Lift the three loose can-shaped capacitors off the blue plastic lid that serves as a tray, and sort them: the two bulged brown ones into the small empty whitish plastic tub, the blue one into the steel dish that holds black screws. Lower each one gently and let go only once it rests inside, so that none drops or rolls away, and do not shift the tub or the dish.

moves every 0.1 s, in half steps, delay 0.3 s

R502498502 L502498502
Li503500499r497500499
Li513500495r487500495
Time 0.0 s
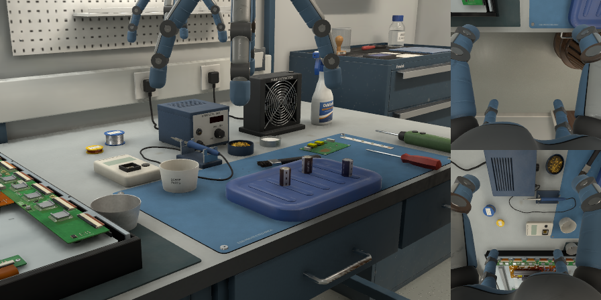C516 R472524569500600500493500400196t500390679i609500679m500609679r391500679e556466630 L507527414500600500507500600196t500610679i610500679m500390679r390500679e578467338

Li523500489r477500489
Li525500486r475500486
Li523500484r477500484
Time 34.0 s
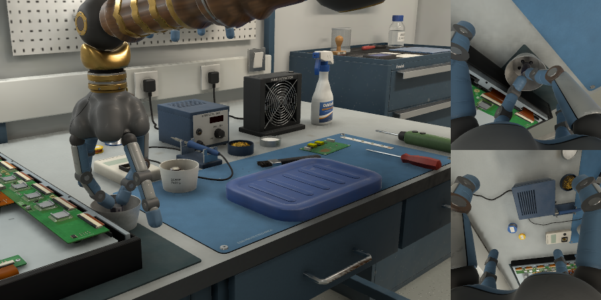C516 R477523598500600500476500403196t500390679i609500679m500609679r391500679e570467643 L455582453500600500576500565003t500512678i616500677m501489678r379500675e534493386

hold
hold
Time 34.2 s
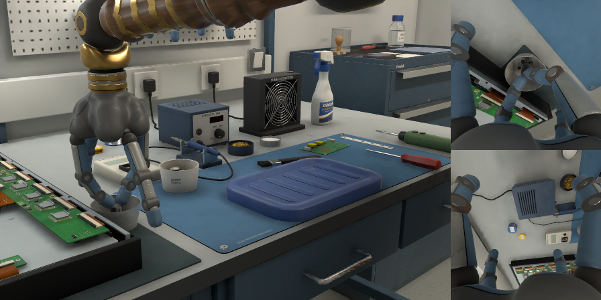C516 R477523598501600500476500403196t500390679i609500679m500609679r391500679e570467643 L455582453500600500576500565003t500512678i616500677m501489678r379500675e534493386

Lm499512493r499500499
L502496500t500495497i509500496m499508495r493500495
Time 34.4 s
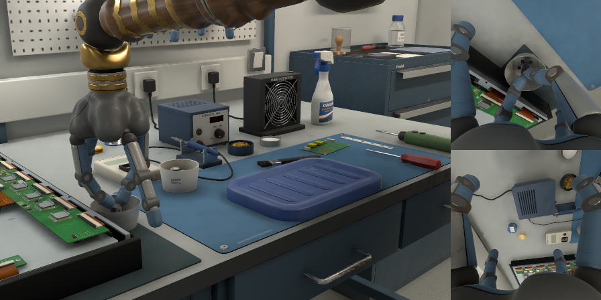C516 R477523598501600500476500403196t500390679i609500679m500609679r391500679e570467643 L455582453500600500576500565003t500512678i616500677m501489678r379500675e534493386

L502494500t500500499i517500491m499500499r482500488
L502492498t500503501i523500487m499496501r480500486
L502482498t500504501m499495501r483500488
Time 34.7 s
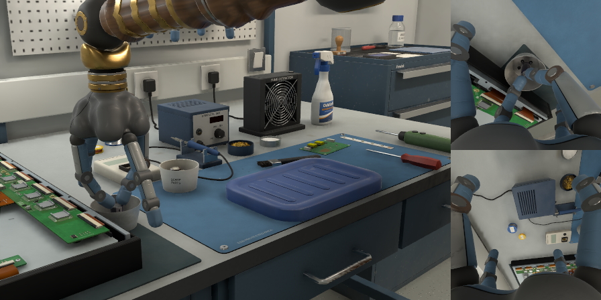C516 R477523598500600500476500403196t500390679i609500679m500609679r391500679e570467643 L455582453500600500576500565003t500512678i616500677m501489678r379500675e534493386

L502472500i515500489r489500491
L502460500i509500492
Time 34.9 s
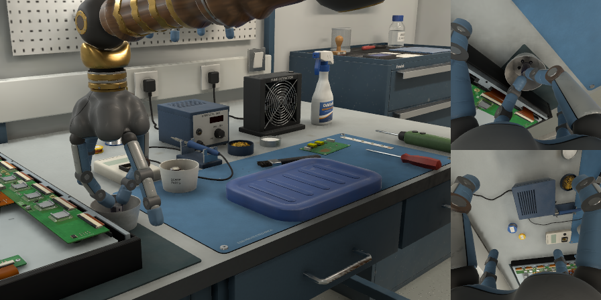C516 R477523598500600500476500403196t500390679i609500679m500609679r391500679e570467643 L455581453500600500576500565003t500512678i623500674m501489678r373500671e534492386

L504454498
L502468498t500499500r497500497
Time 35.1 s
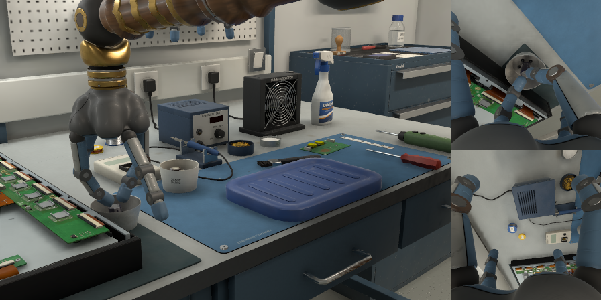C516 R477523598500600500476500403196t500390679i609500679m500609679r391500679e570467643 L455580453500600500576500565008t500514679i637500665m500487678r360500662e534492385

hold
hold
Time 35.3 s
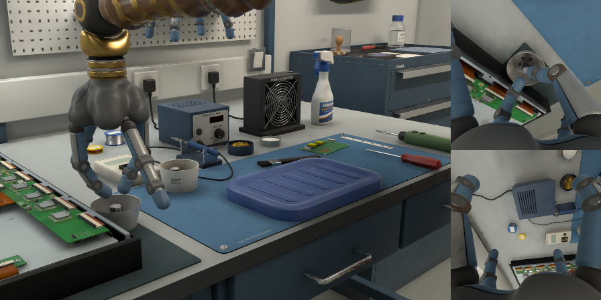C516 R477523598500600500476500403196t500390679i609500679m500609679r391500679e570467643 L455576453500600500576500565012t500516679i643500660m500485679r356500659e534490385

hold
L515484509t500501500e496492504
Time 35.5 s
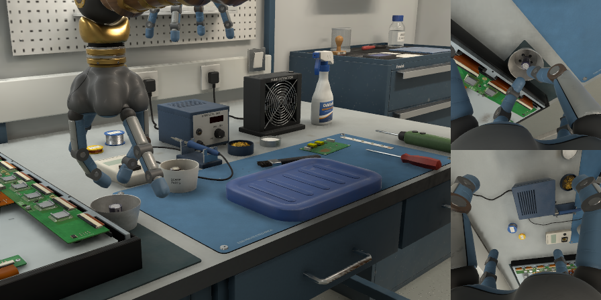C516 R477523598500600500476500403196t500390679i609500679m500609679r391500679e570467643 L455572453500600500576500565012t500516679i645500658m500484679r357500660e534488384

L530468519t500507500m500494500e496482500
L541452530t500512500m500488500e498480498
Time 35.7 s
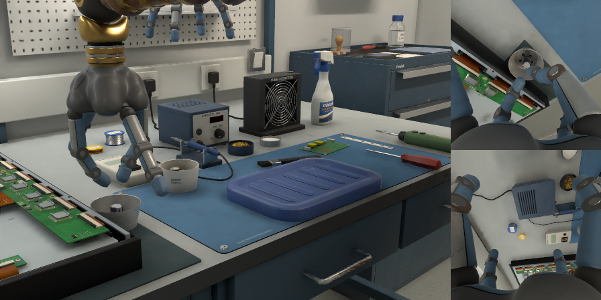C516 R477523598500600500476500403196t500390679i609500679m500609679r391500679e570467643 L455572453500600500576500565011t500515679i646500657m500484679r356500660e534488384

L550444538t500516500m500483500e496478500
L552438542t500518500m500481501e494472503
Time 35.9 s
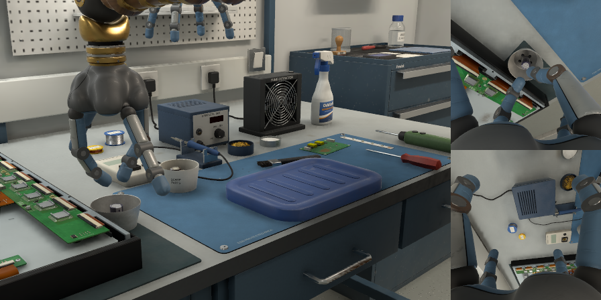C516 R477523598501600500476500403196t500390679i609500679m500609679r391500679e570467643 L456571454500600500576500565011t500515679i646500657m500484679r356500660e534487384

L554438543t500518500m500481501e493474507
L550442540t500513500m500486500e493476509
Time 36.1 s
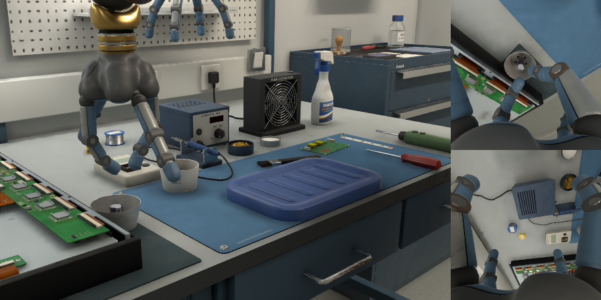C516 R477523598501600500476500403196t500390679i609500679m500609679r391500679e570467643 L460566457500600500576500565021t500521679i646500657m500480678r356500660e534485383

L543450534e491480513
L532464525e493484511
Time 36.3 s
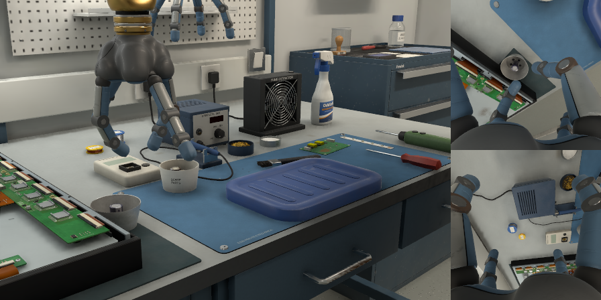C516 R477523598501600500476500403196t500390679i609500679m500609679r391500679e570467643 L466559462499600500576501565043t500531679i646500657m500469679r356500660e534481382

L524474516e495492509
L513486507
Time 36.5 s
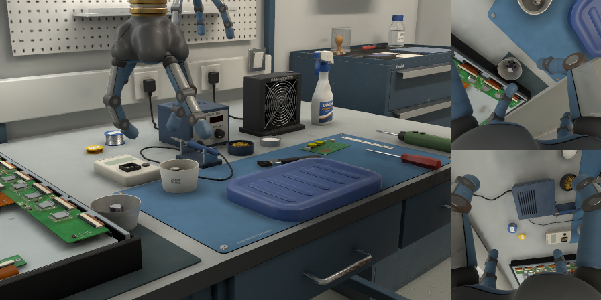C516 R477523598501600500476500403196t500390679i609500679m500609679r391500679e570467643 L471553466499600500576501565063t500542679i646500657m500459679r356500660e534478382

hold
hold
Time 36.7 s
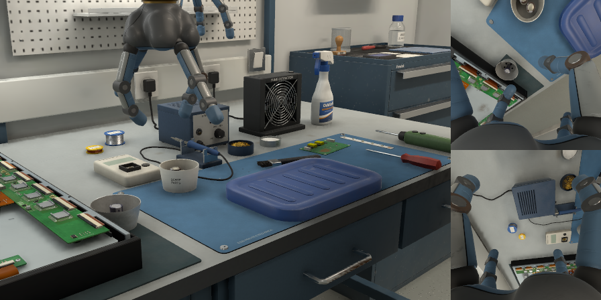C516 R477523598501600500476500403196t500390679i609500679m500609679r391500679e570467643 L475549469499600500576501565069t500544679i646500657m500456679r356500660e533476382

hold
hold
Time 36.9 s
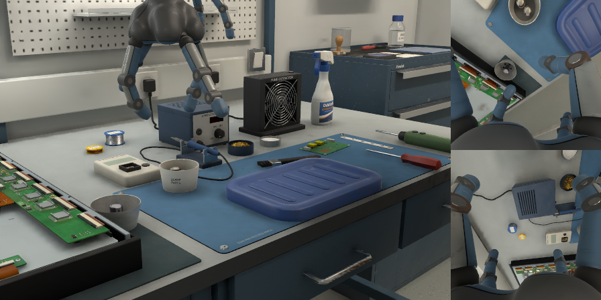C516 R477523598501600500476500403196t500390679i609500679m500609679r391500679e570468643 L476547470499600500576501565069t500544679i646500657m500456679r356500660e533475382

hold
hold
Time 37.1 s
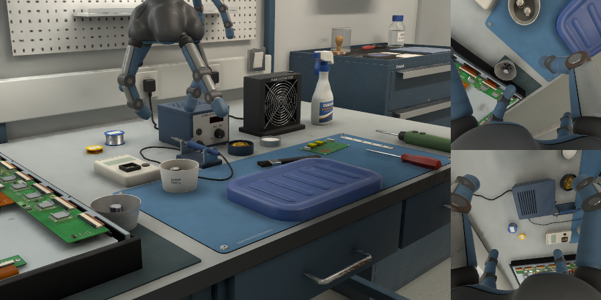C516 R477523598501600500476500403196t500390679i609500679m500609679r391500679e570467643 L476547470500600500576500565069t500544679i646500657m500456679r356500660e533475382

hold
hold
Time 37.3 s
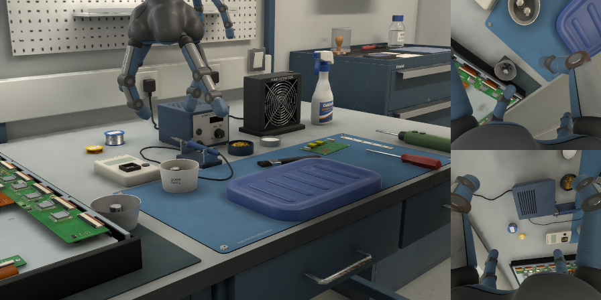C516 R477523598500600500476500403196t500390679i609500679m500609679r391500679e570467643 L476547470500600500576500565069t500544679i646500657m500456679r356500660e533475382

hold
hold
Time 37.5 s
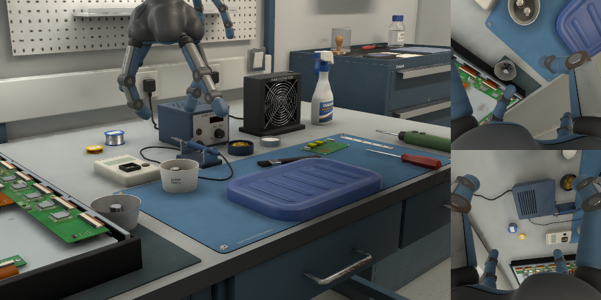C516 R477523598500600500476500403196t500390679i609500679m500609679r391500679e570467643 L476547470500600500576500565069t500544679i646500657m500456679r356500660e533475382

hold
hold
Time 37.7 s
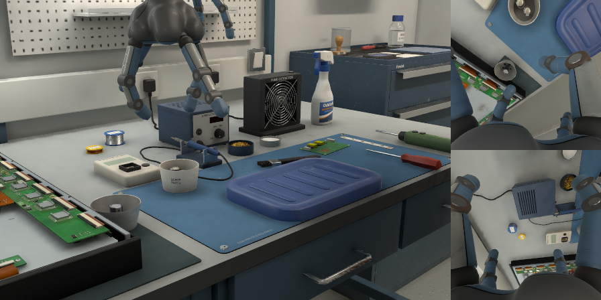C516 R477523598500600500476500403196t500390679i609500679m500609679r391500679e570467643 L476547470500600500576500565069t500544679i646500657m500456679r356500660e533475382

hold
hold
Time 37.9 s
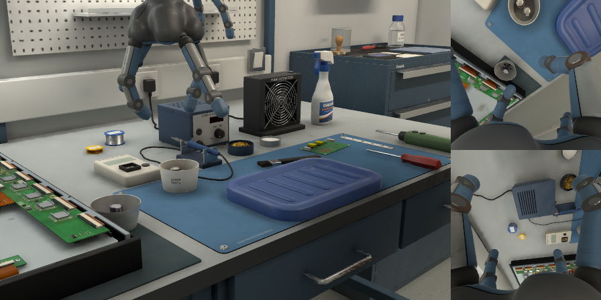C516 R477523598500600500476500403196t500390679i609500679m500609679r391500679e570467643 L476547470500600500576500565069t500544679i646500657m500456679r356500660e533475382

done
